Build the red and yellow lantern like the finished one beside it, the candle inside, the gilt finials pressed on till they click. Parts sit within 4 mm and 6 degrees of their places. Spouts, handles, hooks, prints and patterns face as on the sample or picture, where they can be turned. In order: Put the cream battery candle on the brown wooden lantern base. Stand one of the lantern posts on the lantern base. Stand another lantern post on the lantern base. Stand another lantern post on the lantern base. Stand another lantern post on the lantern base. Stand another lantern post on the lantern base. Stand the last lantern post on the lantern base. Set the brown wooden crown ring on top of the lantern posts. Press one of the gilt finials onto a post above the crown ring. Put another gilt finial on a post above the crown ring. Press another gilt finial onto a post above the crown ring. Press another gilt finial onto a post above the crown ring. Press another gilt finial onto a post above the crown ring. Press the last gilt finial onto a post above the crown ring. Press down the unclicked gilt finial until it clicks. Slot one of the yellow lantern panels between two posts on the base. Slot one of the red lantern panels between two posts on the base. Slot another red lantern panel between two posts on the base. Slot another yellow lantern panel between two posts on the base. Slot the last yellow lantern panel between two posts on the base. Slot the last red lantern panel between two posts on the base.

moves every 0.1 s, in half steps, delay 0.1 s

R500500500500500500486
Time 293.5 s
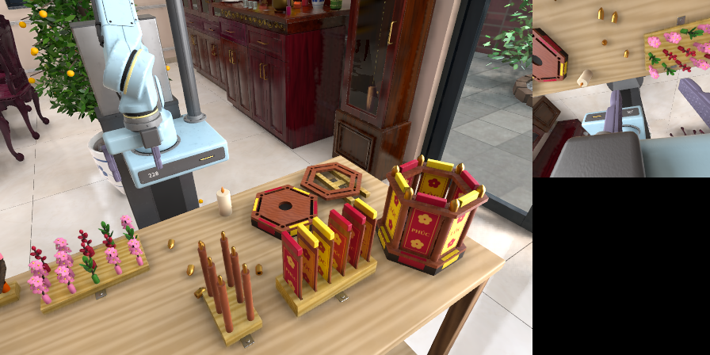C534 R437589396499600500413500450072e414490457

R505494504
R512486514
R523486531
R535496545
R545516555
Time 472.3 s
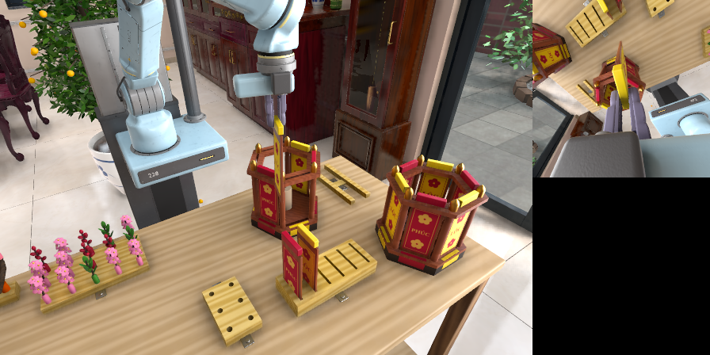C534 R500563399500600493401499485009e433499449

R456452589501522502500
R465468596500522500500
R474482600500522500500
R481496596501520502500
R488512581503518501500
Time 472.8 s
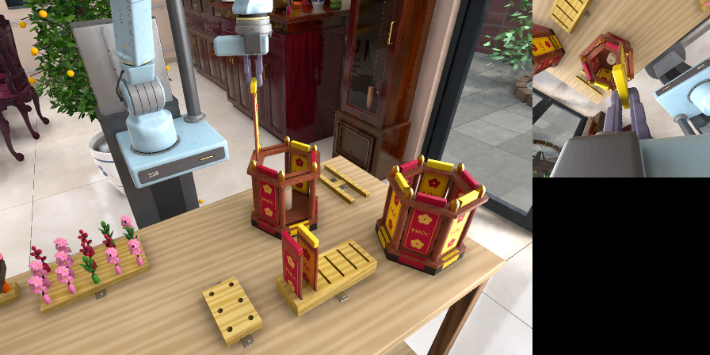C534 R491555425499600493400499506009e422488469

R494520553502512499500
R497522529500508500500
R499514512
hold
R500500500
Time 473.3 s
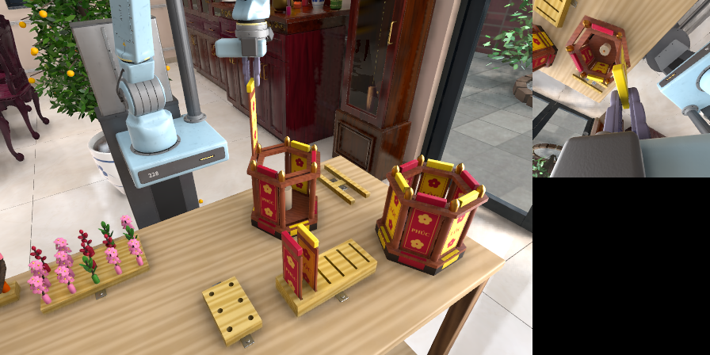C534 R490559433498600493401499513009e421486473

hold
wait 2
R502504499
R501512497
R501528497
R500538500
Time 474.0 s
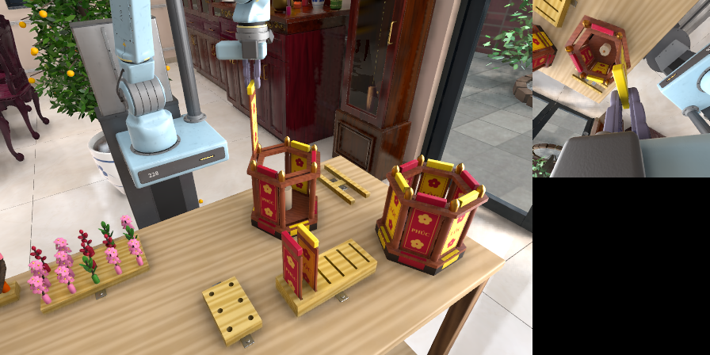C534 R490562433498600493401499513009e422487472

R500534500
R500524500
R500514500
hold
hold
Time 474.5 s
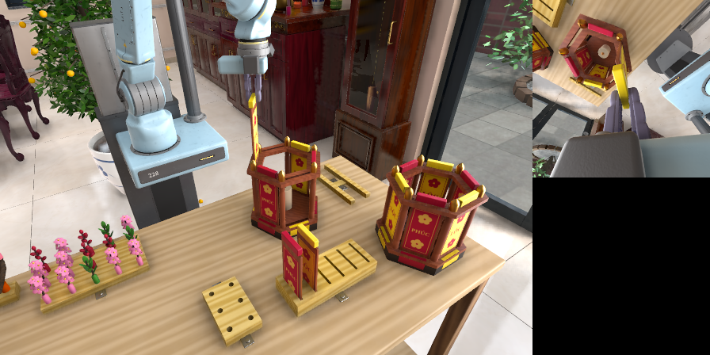C534 R490568433498600493401499513009e423487471

hold
R500520500
R500542500
R500564500
R500574500
R500580500
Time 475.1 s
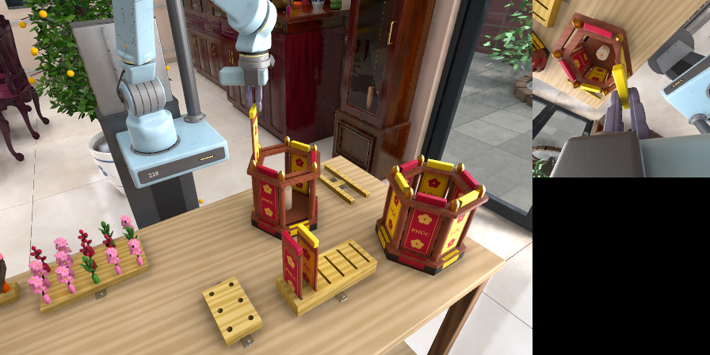C534 R490579433498600493401499513009e427489467

R500578500e523520467
R498576501e525520466
R498570501
R501554502
R500536500
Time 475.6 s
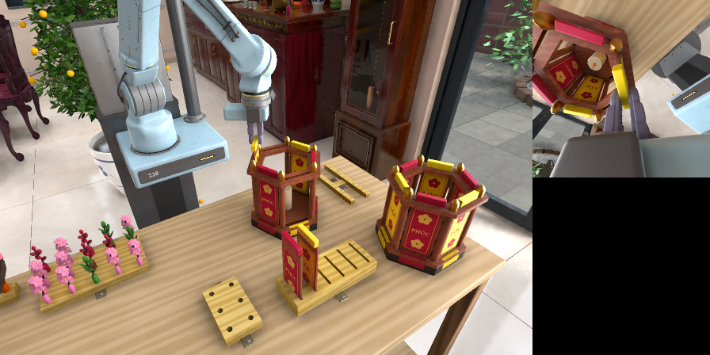C534 R490600433498600493401499513009e434495459

R500524500
R500516500
R500516500
R500518500
hold
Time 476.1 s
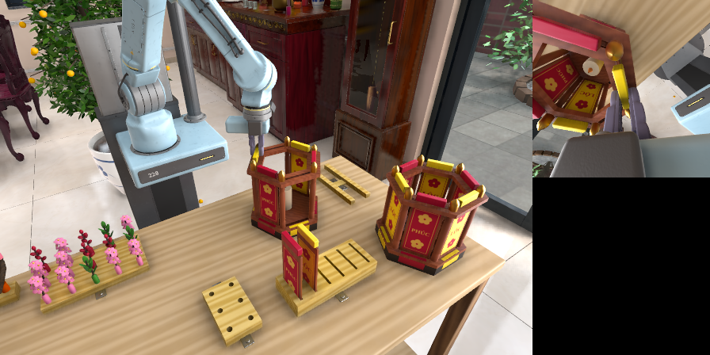C534 R490606433498600493401499513009e437497457

R500502500
hold
hold
hold
R500500500500500500510
R500500500500500500508
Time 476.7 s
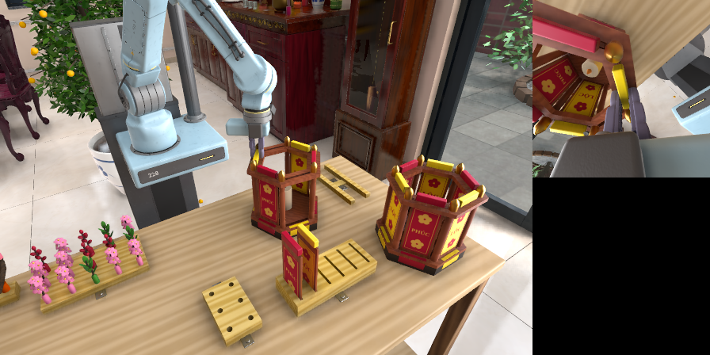C534 R490606433498600493401499513010e437497457

hold
hold
hold
R504496500
R506488499
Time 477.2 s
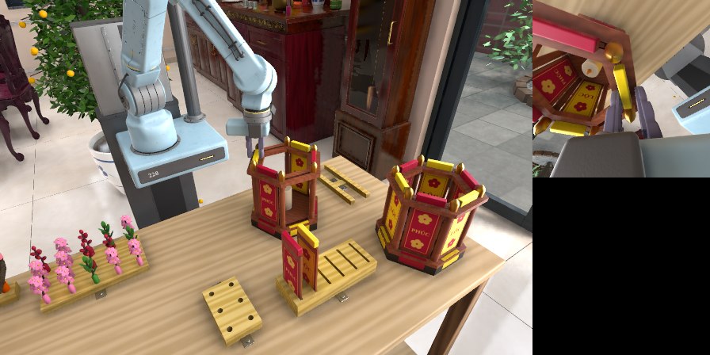C534 R490606433498600493401499513017e437497457

R504472500
R501458497500498500505
R506456486500494500500
R513462468502488499500
R521468441502482499500
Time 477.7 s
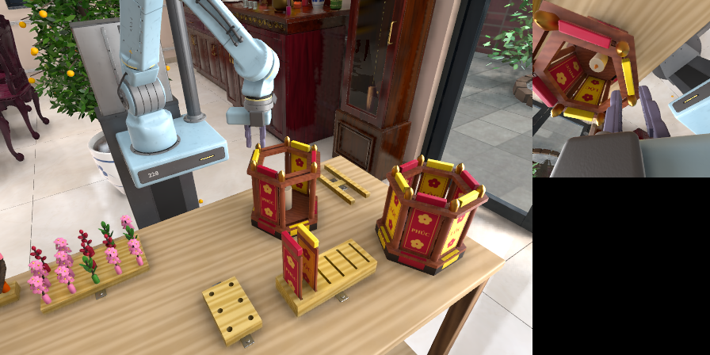C534 R492596430499600494400499508022e434495458

R530474419502478499500
R535484407503476501500
R535492404503474501500
R537498403502474499500e520552431
R538504401502474499500
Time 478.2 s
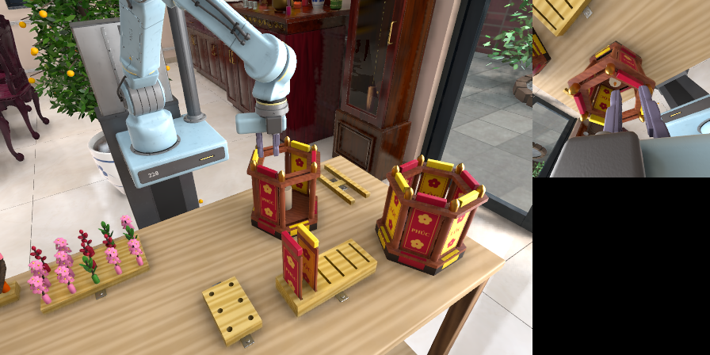C534 R501592405500600496401499485022e438505443

R537510399503474501500
R536512402503474501500
R536516406502476499500
R535520407502476499500
R531528418500476500500
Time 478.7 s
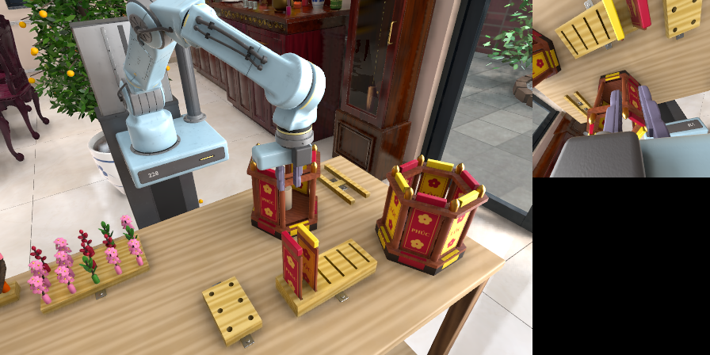C534 R511596378500600499408500462022e448526426

R528532429500478500500
R519532454500486500500
R511528478500492500500
R503514492500494500500
hold
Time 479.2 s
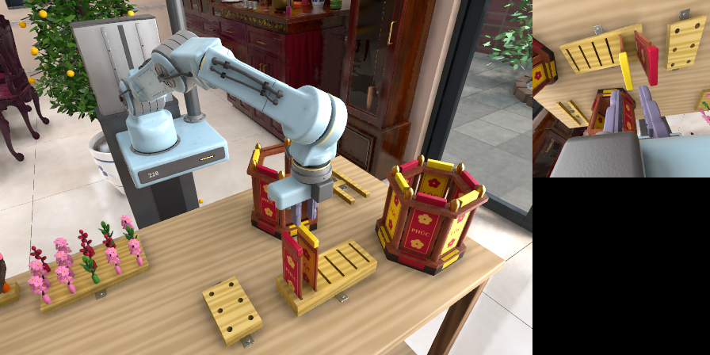C534 R515603367499600500413500450022e455542421

hold
hold
R500516500
R498532501501502497495
R498536501
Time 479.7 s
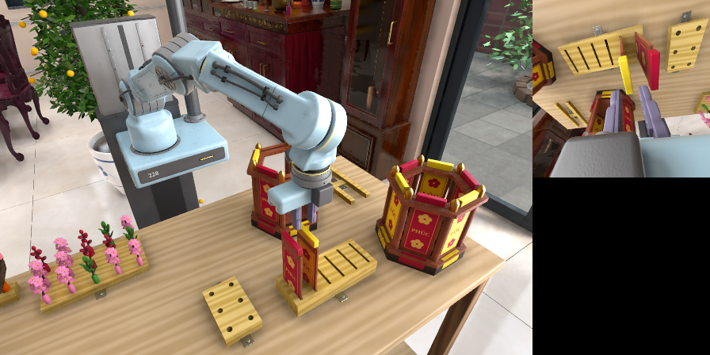C534 R515607367500600500413500450021e454543420

R498528501
R498518501
R496510497
R496504497
hold
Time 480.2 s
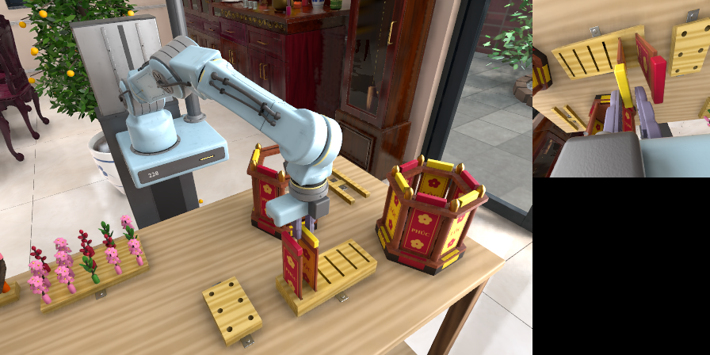C534 R514611367501600501413501450017e454544419

hold
R500498500502500499482
hold
hold
hold
hold
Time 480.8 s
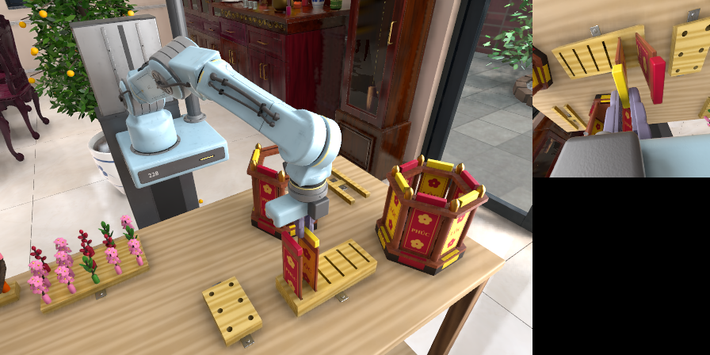C534 R514611367501600501413502450010e453544419

hold
hold
R503496501498500501500
R504490503497500504500
R504480503
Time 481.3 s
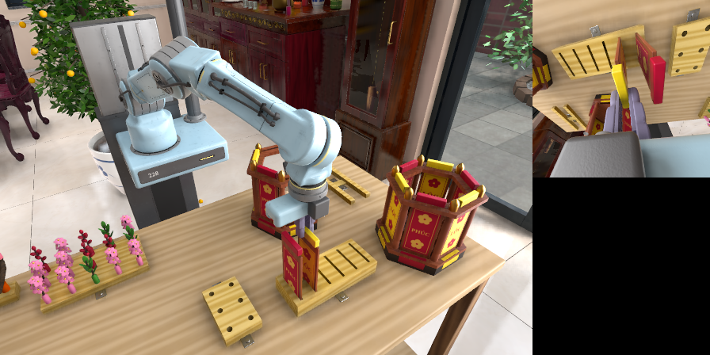C534 R515610367500600501413501451009e454544419

R503470501
R500460500
R498452501500498500500
R499452503500490500500
R499456507500480500500
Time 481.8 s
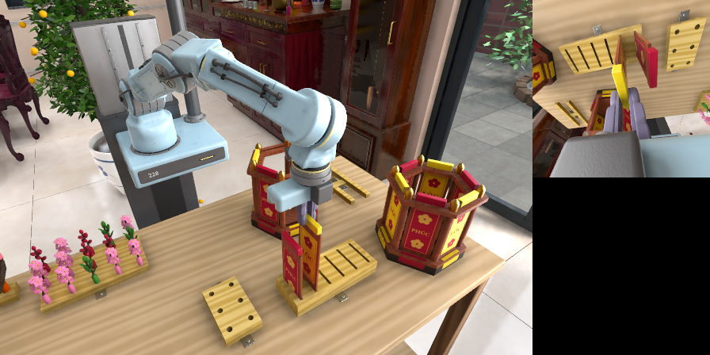C534 R515600367499600500414499449009e455540422

R499454516500470500500
R497450524500466500500
R496448527500466500500
R497448529500466500500e481464512
R497450529500466500500
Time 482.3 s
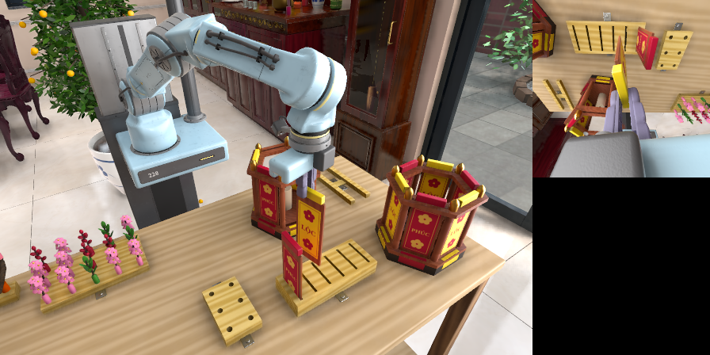C534 R514587373499600500432499427009e451531425

R495450530502464499500
R497450533502464499500
R497452533500466500500
R497452533500466500500
R496452536500464500500
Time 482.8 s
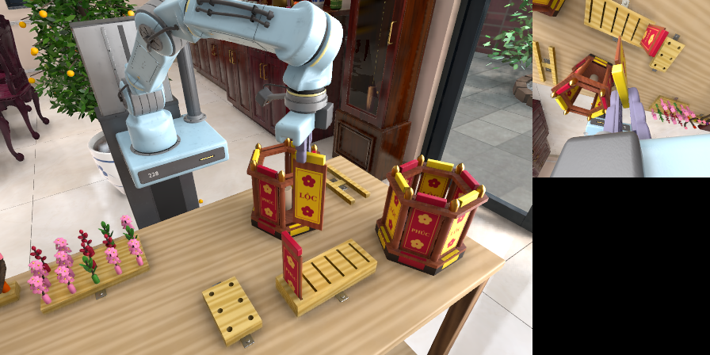C534 R513573382499600500460500408009e448522430

R497454538500466500500
R495456539500466500500
R496458540500464500500
R496460543502464499500
R495464546502466499500
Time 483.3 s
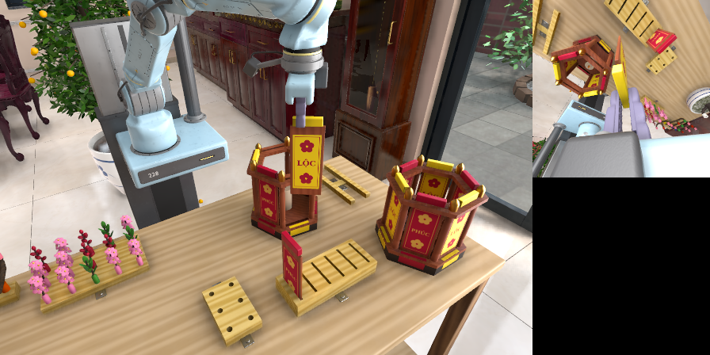C534 R512561392499600500493500400009e443513437

R494470548500466500500
R494480553500466500500
R495490555500466500500
R494504548500468500500
R495516539500474500500
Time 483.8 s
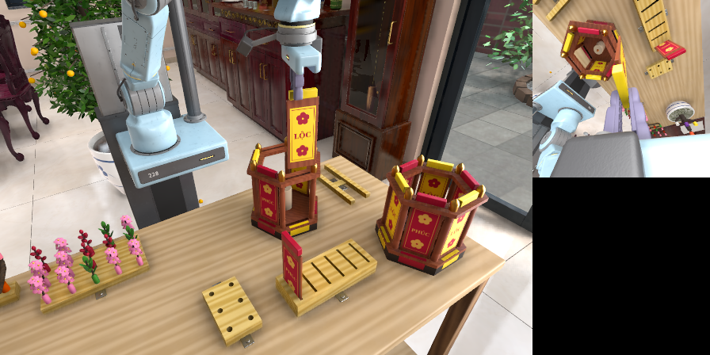C534 R511556406499600500526500403009e438505443

R498520522500482500500
R500516509500488500500
R499508503
hold
R500500500
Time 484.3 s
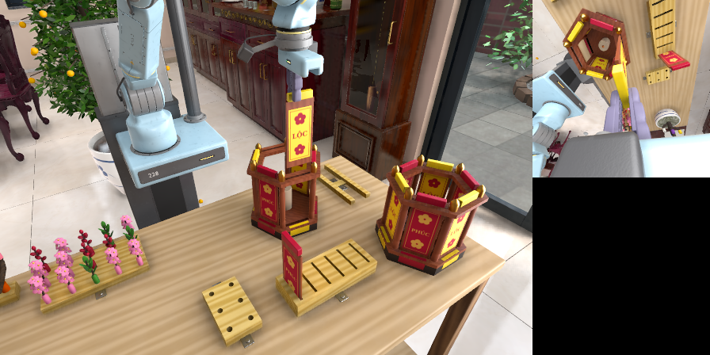C534 R510559411499600500538500408009e436504444

hold
R500502500
R499506498500498500500
R501514497
R502528499502500499500e497508486
R500538500
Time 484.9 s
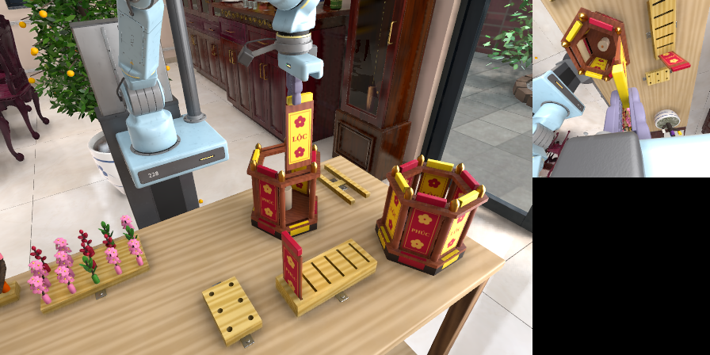C534 R510563411499600501539501408009e436505442

R499534498
R500524500
hold
R500504500
hold
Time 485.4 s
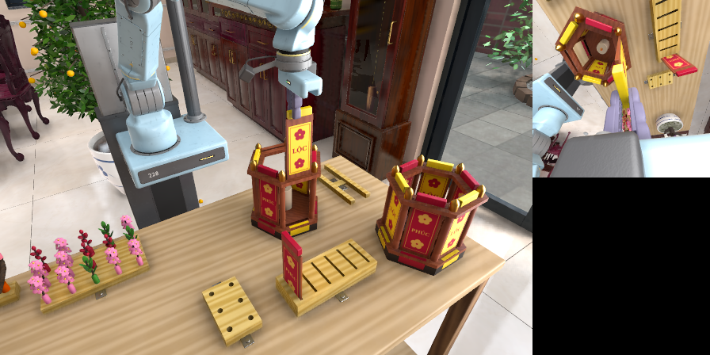C534 R510568410500600501539501408009e436506441

hold
R500520500
R500544500
R500562500
R500574500
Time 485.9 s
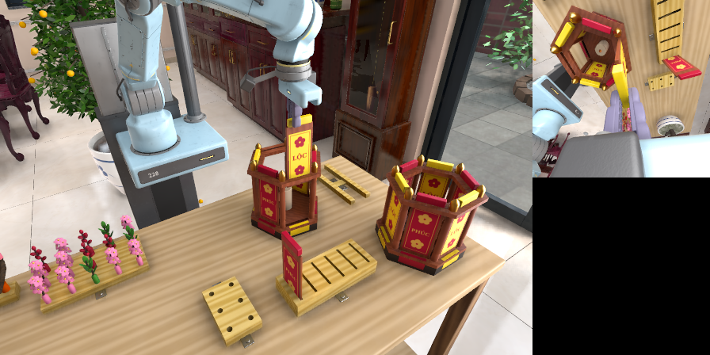C534 R510577411500600501539501408009e436507439

R500580500
R500582500
R499578503
R499570503e510526477
R500552500e508522480
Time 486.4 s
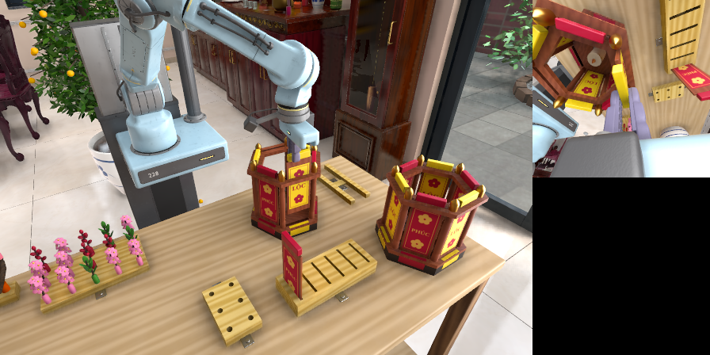C534 R510598411500600501539501408009e439514433

R499538498e507516487
R500524500e505510493
R500516500e504508495
R500516500e504506495
R501518502e504508495
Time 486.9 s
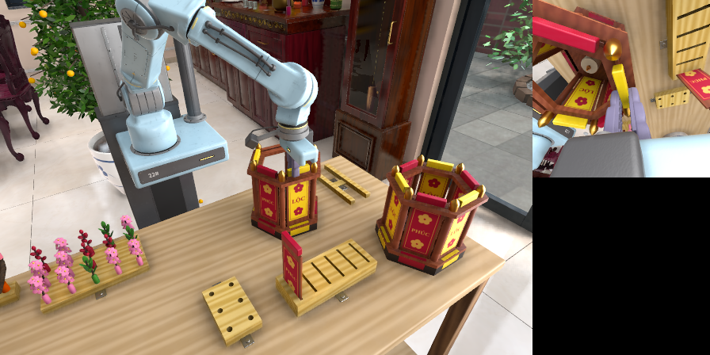C534 R510605411500600501539501408009e441517431

Re503506496
R500506500
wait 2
R500502500
R500500500500500500510
R499500503500500500508
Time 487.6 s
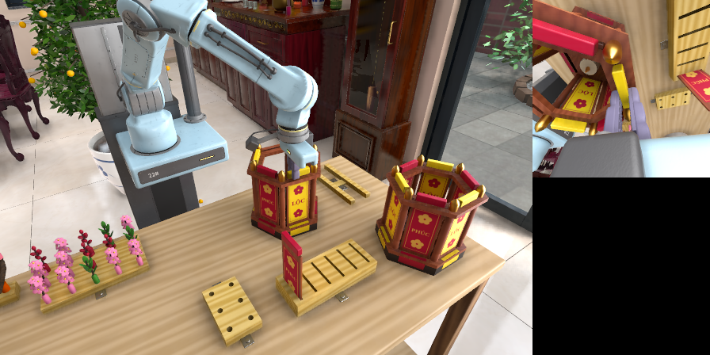C534 R510606411499600501539501408009e441517431

hold
hold
hold
R498496501
R499490503
